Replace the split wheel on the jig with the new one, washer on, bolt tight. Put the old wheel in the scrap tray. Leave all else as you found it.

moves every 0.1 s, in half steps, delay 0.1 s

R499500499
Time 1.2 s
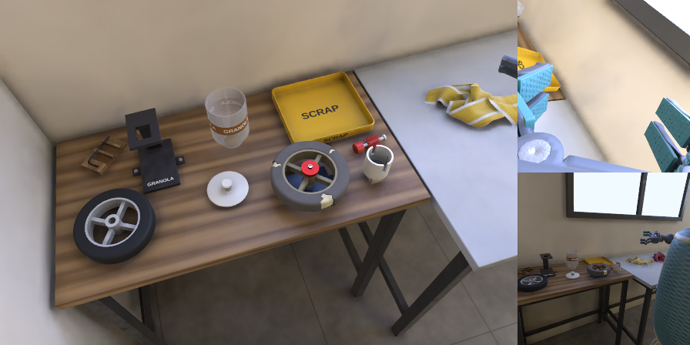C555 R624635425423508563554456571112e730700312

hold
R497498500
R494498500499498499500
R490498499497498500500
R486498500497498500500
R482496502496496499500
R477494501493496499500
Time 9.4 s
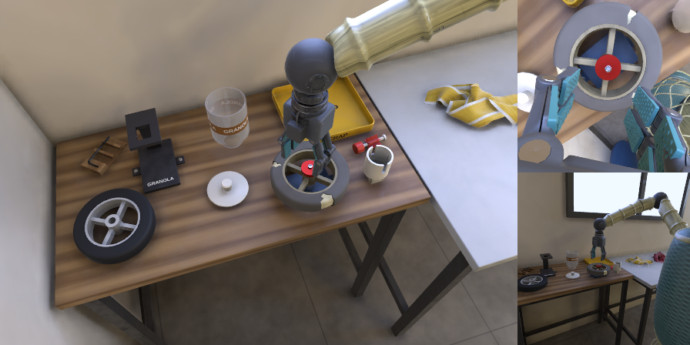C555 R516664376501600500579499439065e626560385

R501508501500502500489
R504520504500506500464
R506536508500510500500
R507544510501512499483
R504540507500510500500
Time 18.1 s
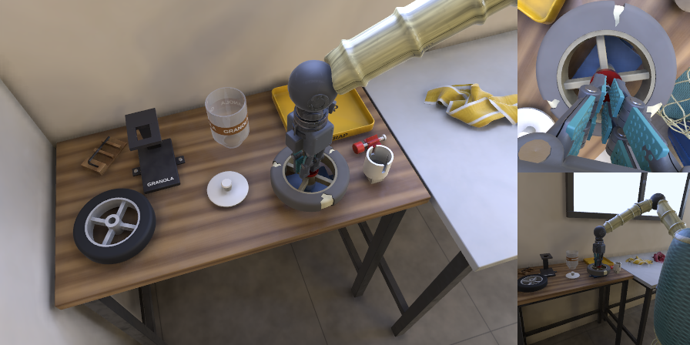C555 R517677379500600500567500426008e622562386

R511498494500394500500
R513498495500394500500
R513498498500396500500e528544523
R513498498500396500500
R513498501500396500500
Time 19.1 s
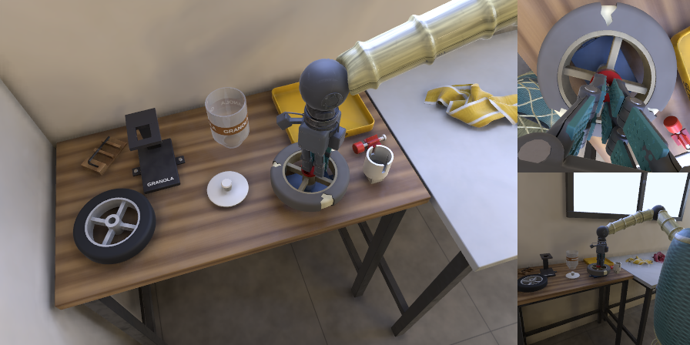C555 R522677379500600500542500591008e634581396

R505498510501400499500
R503498508500400500500
R502498510500400500500e509528511
R499498510500400500500
R497498509501400501500
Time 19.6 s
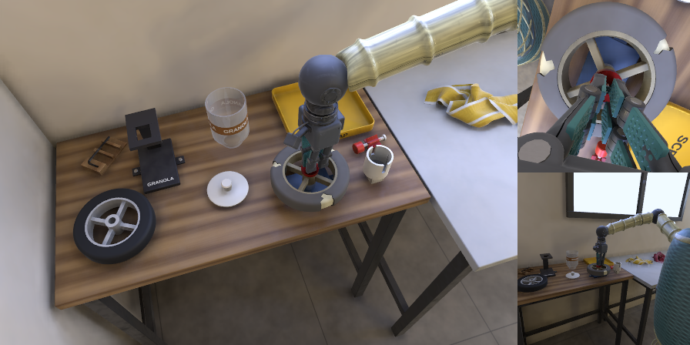C555 R522677382500600499451501587008e636588398

R496498507501400501500
R495498506501400501500
R493498504501400501500
R492498503501400501500
R492498500500398500500
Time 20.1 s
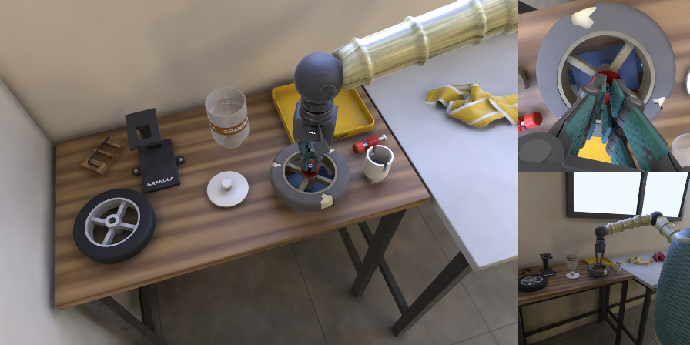C555 R520677383500600500401500511008e636593400

R491500497501396501500
R493500496501396501500e493522507
R493500493501396501500
R493500493500402500500
R496500493500420500500
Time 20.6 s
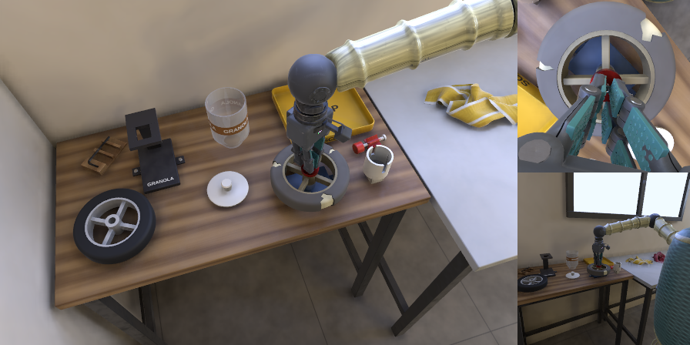C555 R517677382501600500435501424008e633597402

R497500494499446501510
R500500497499476501500
R500500500500494500500
hold
hold
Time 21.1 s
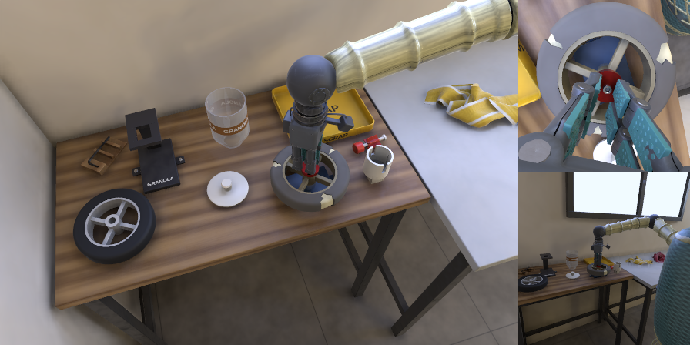C555 R517677382501600500464500407018e633598402

hold
hold
R500500500500526500500
R503500503500554500500
R506498505500578500500
R507498507500596500500
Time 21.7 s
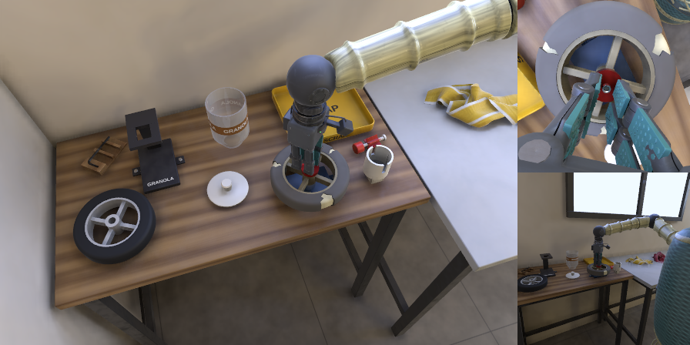C555 R517677382501600500446500416018e633597402

R507498504501602499500e508490497
R509500503500602497500
R510500501499600499500
R510498501500600500500
R510498498501602499500
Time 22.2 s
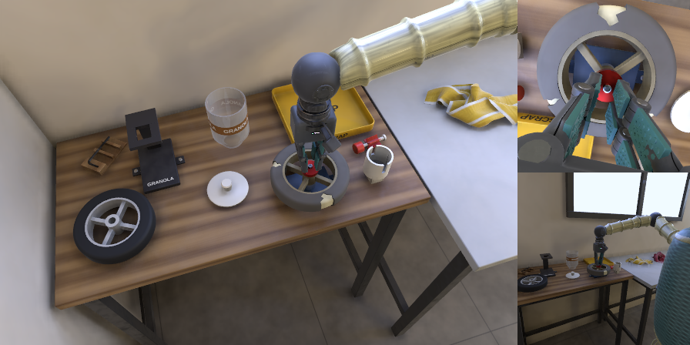C555 R519677383501600500400501493018e635594401

R508498494501602499500
R508500494499600499500e505488494
R508500494500600500500e507490496
R507500493500602500500
R504498490500602500500
